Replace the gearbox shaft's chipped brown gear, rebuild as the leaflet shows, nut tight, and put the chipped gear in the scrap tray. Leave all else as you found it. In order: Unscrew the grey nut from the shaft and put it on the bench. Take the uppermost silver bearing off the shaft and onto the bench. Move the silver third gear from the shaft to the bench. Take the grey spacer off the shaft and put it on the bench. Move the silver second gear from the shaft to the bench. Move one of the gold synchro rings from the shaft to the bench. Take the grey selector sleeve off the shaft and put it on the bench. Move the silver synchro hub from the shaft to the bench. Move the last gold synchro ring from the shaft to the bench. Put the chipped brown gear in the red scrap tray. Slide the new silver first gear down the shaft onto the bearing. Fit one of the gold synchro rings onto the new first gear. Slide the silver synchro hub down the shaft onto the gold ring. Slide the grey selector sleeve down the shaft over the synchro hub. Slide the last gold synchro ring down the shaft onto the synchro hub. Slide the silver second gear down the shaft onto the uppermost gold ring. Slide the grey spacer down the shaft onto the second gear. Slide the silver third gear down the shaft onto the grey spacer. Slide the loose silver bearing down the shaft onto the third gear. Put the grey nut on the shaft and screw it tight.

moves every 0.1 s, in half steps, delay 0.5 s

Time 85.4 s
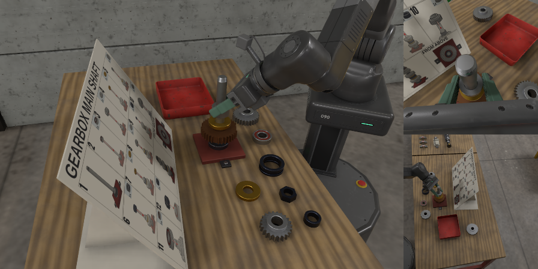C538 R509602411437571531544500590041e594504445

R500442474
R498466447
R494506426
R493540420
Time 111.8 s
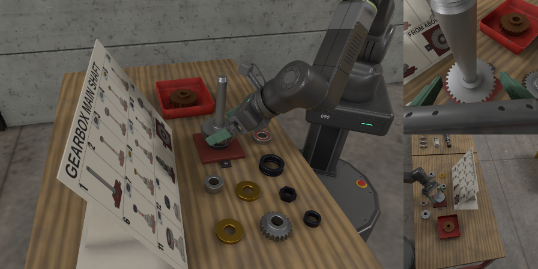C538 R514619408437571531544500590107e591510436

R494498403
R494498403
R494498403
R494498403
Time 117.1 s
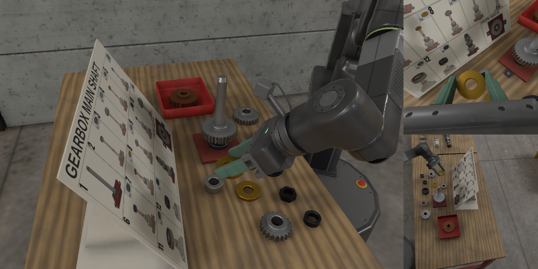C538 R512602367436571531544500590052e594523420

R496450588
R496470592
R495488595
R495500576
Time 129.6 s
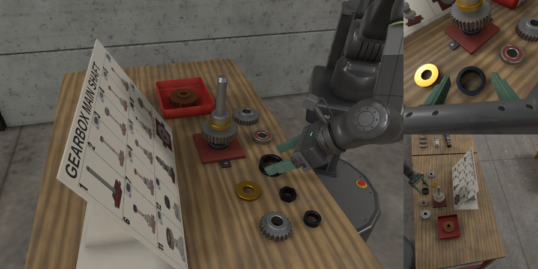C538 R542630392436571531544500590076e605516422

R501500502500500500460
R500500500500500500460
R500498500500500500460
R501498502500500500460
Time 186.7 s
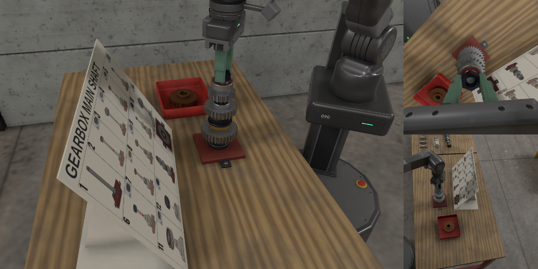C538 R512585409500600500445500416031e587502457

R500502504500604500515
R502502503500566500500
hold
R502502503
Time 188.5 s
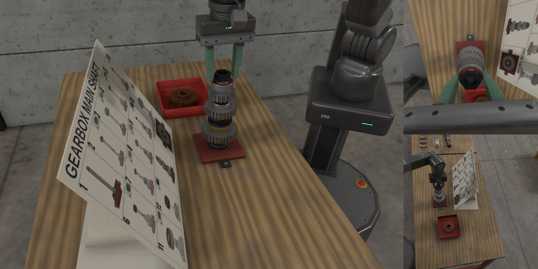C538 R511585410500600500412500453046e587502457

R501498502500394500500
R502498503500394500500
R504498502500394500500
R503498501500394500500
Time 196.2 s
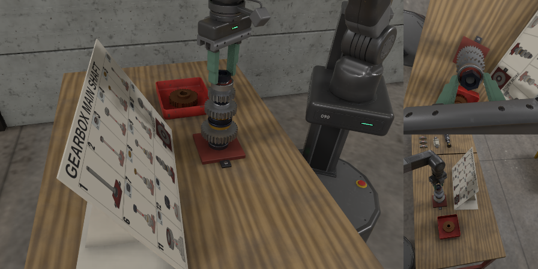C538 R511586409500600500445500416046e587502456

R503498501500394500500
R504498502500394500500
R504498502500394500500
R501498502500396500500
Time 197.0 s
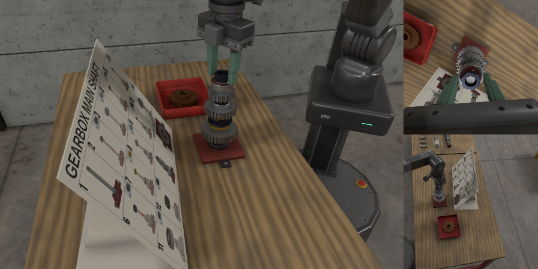C538 R511586409500600500586500449046e587502457

R503498501500394500500
R503498501501394502500
R501498502501396502500
R503496501500396500500
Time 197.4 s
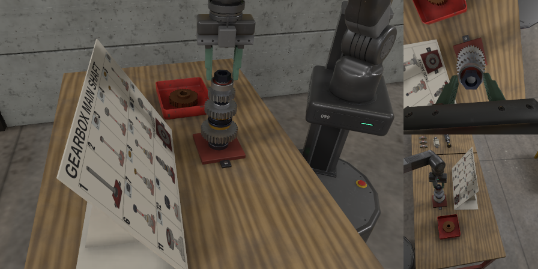C538 R511586409500600500597500526046e587502457

R503498501500402500500
R504498502500438500500
hold
R501498502
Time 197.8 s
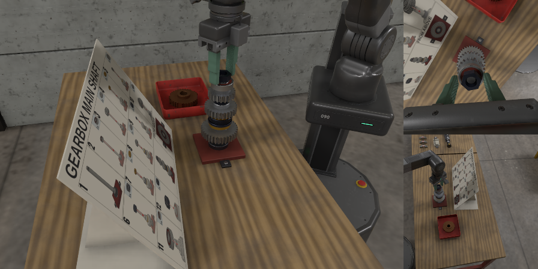C538 R511586409500600500548500588046e587502457

R501498502498500501460
R503498501498500501460
R504498502500500500460
hold
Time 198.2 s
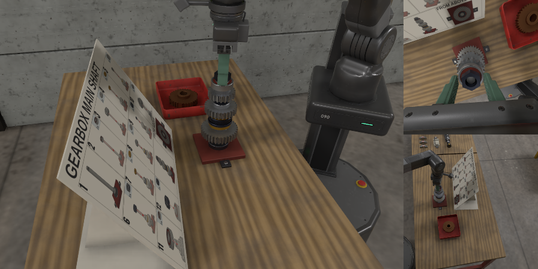C538 R511585409500600500503500600046e587502456

R503498501500500500468
hold
hold
hold
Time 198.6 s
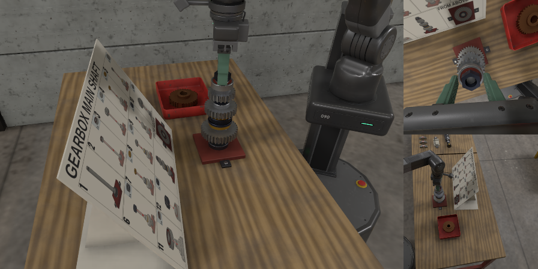C538 R511586410500600500503500600032e587502457

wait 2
R503498501500546500500
R503498501500594500500
R503498501500610500500
R503498501500610500500
R503498501500610500500
R503498501500610500500
R503498501500610500500
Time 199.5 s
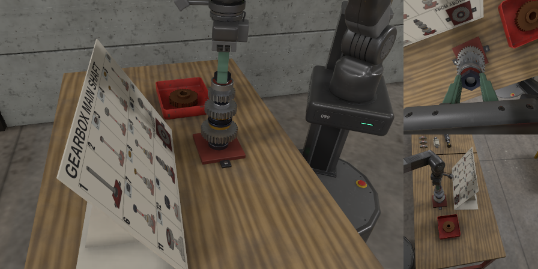C538 R511586410500600500527500596031e587501457

R503498501500610500500
R503498501500610500500
R501498502500608500500
R501498502500608500500
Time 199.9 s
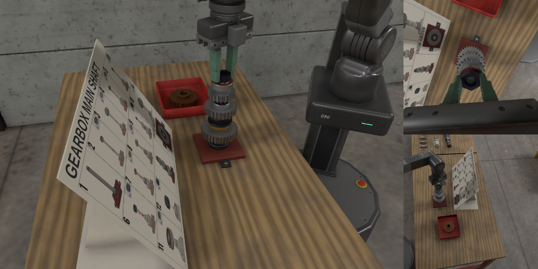C538 R511586410500600500590500545031e587502457

R501498502498610501500
R501498502498610501500
R501498502500610500500
R501498502500610500500
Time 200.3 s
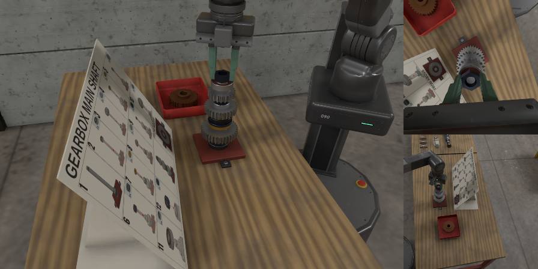C538 R511586410500600500593500463031e587502457

R501498502498610501500
R501498502500610500500
R501498502500610500500
R501498502500610500500
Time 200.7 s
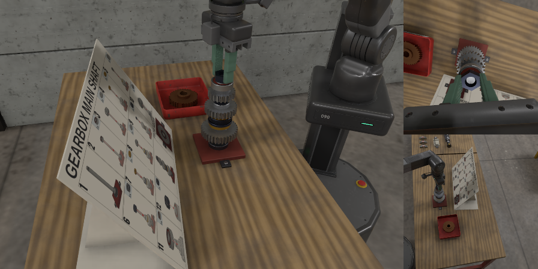C538 R511586410500600500536500407031e587502457

R501498502500610500500
R501498502500610500500
R501498502500610500500
R501498502500610500500
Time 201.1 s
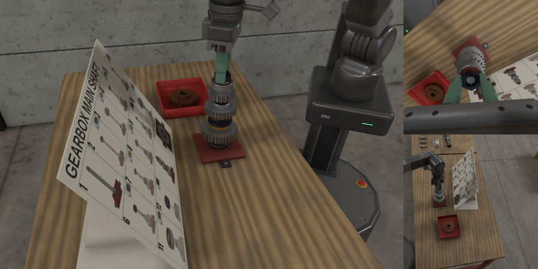C538 R511586409500600500454500411031e587502457

R501498502500602500515
R501498502500564500500
hold
R501498502500504500500
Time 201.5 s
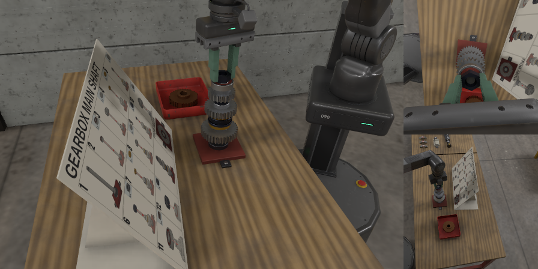C538 R511586409500600500403500474031e587502457

hold
hold
hold
hold
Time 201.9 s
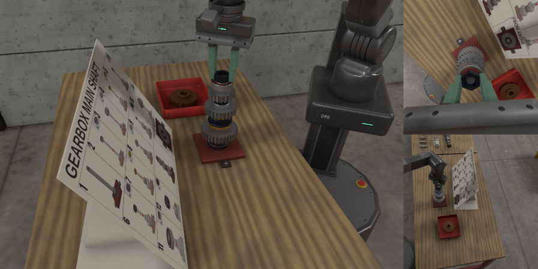C538 R511586409500600500406500533033e587502457

R503498501500458500500
R503498501501414502500
R504498502501400502500
R504498502500400500500
R503498501500400500500
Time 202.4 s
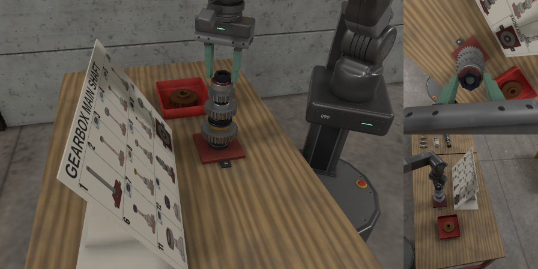C538 R511586410500600500406500534046e587502457

R503498501500400500500
R504498502500402500500
R502498503500402500500
R501498502500400500500
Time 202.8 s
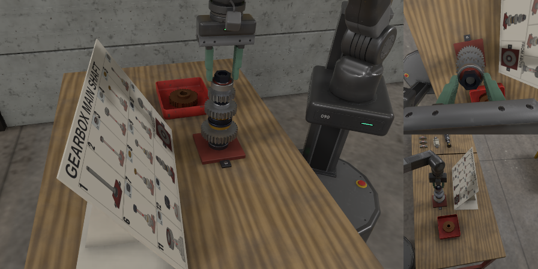C538 R511586409500600500406500465046e587502456

R503498501500400500500
R503498501500400500500
R503498501500400500500
R503498501500400500500
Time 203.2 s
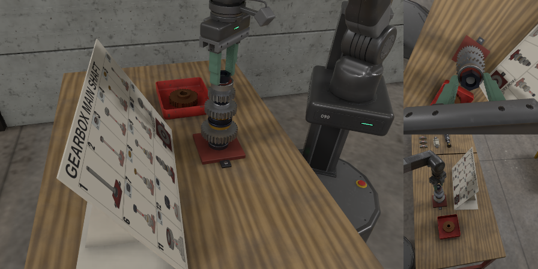C538 R511586410500600500456500410046e587501457

R504498502500400500500
R502498503500400500500
R501498502500402500500
R503498501501402502500
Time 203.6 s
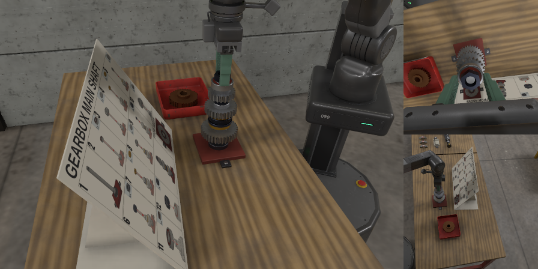C538 R511586409500600500530500405046e587502457

R503498501501400502500
R503498501500400500500
R503498501500400500500
R504498502500400500500
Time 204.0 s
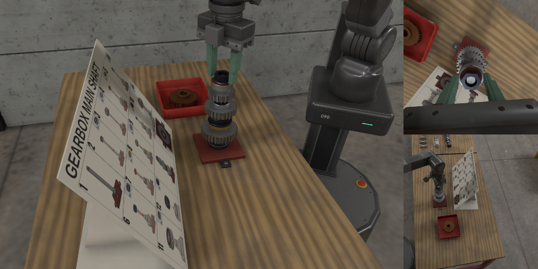C538 R511586410500600500587500452046e587502457

R504498502500408500500
R501498502500442500500
hold
hold
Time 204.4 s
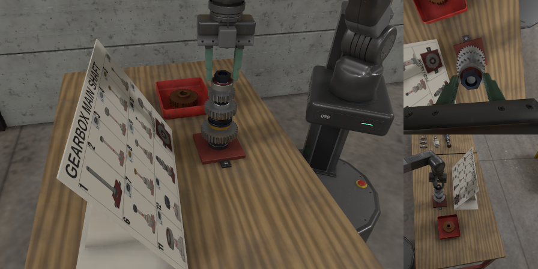C538 R511586409500600500597500525046e587502456

R504498502498500501460
R504498502498500501460
R503498501500500500460
R503498501
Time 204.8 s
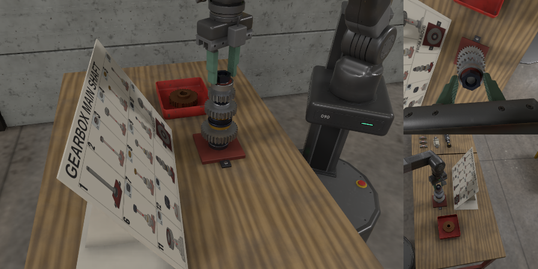C538 R511586409500600500576500565046e587502456

R503498501500500500468
hold
hold
hold
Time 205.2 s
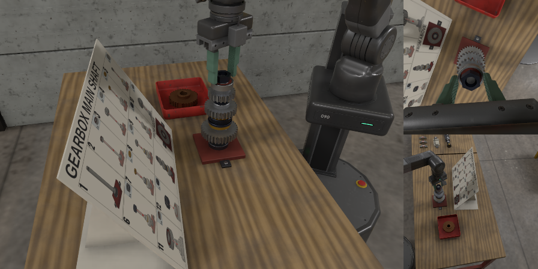C538 R511586410500600500576500565032e587502457

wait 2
R503498501500546500500
R503498501500592500500
R503498501500608500500
R503498501500608500500
R503498501500608500500
R503498501500608500500
R503498501500608500500
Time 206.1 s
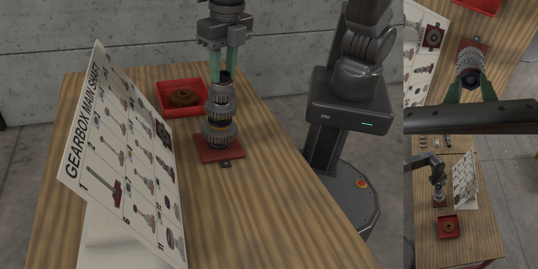C538 R511586410500600500589500545031e587502457

R501498502500608500500
R501498502500608500500
R501498502500608500500
R501498502500608500500
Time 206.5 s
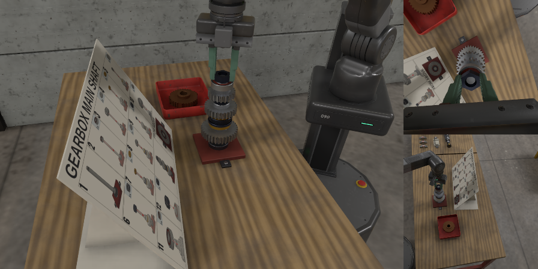C538 R511586410500600500594500465031e587501457

R501498502500608500500
R501498502500608500500
R501498502500608500500
R501498502500608500500
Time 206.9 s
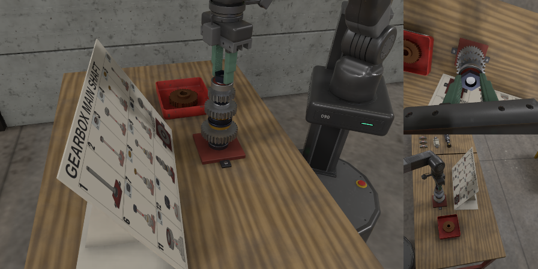C538 R511586410500600500538500408031e587502457

R501498502500606500500
R501498502500596500500
R501498502500584500500
R501498502500568500500
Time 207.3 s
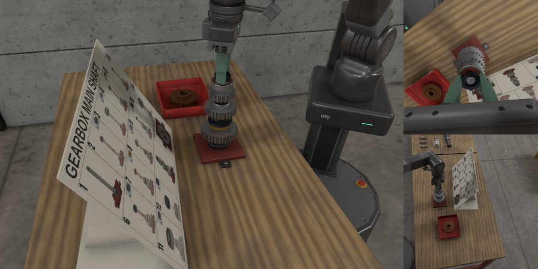C538 R511586409500600500458500409031e587502456

R501498502500554500500
R501498502500542500500
R501498502500532500500
R501498502498518501500
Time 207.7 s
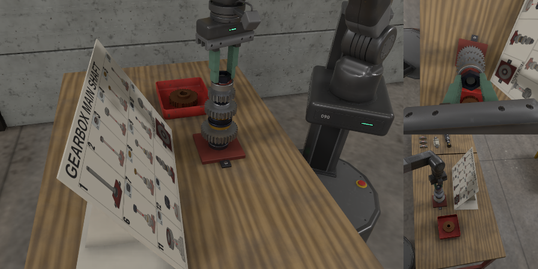C538 R511586409500600500407500463031e587502456

R503498501498512501500
hold
hold
R501498502500508500538
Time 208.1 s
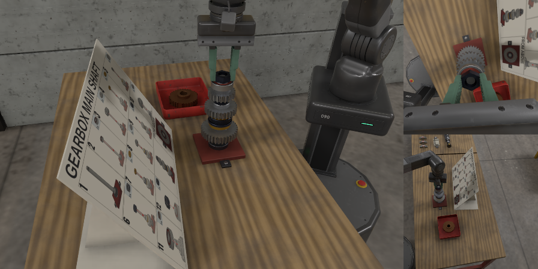C538 R511586409500600500400500498032e587502456

hold
hold
hold
hold
R504498502
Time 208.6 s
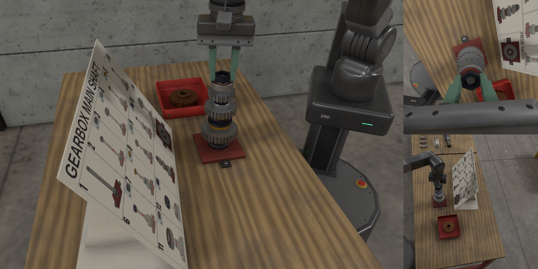C538 R511586409500600500400500502032e587502457

R504486502
R504462502
R503438501
R503422501
